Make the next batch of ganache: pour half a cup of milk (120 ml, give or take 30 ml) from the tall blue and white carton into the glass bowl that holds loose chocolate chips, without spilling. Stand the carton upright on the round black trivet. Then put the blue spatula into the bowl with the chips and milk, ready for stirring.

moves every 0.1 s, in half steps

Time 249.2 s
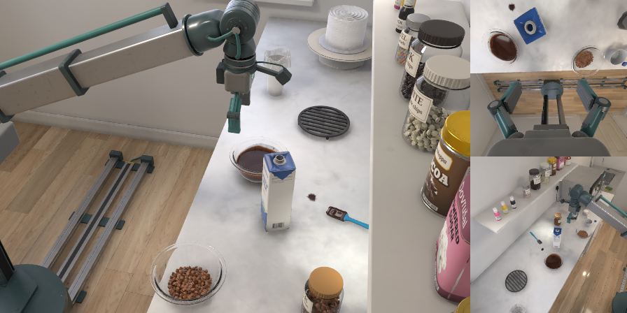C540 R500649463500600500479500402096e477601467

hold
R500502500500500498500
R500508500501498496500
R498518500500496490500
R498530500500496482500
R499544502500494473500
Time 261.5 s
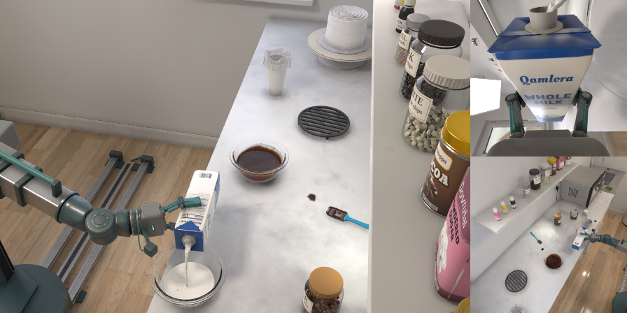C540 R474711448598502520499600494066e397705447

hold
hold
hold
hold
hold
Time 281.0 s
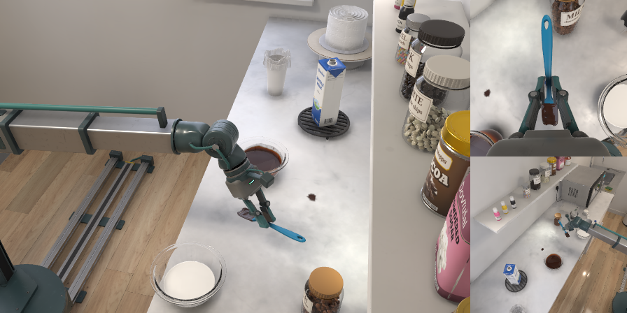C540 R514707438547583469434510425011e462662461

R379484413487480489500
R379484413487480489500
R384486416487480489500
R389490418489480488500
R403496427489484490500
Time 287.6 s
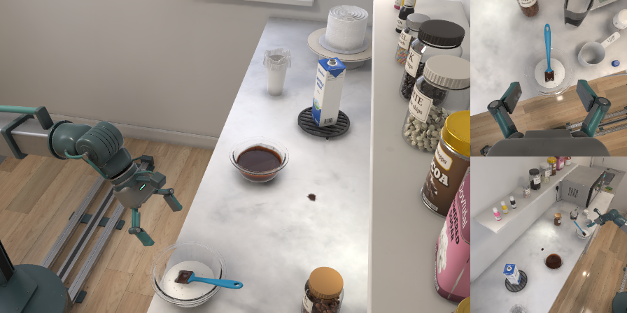C540 R460690420551582476453504412096e408649444

done
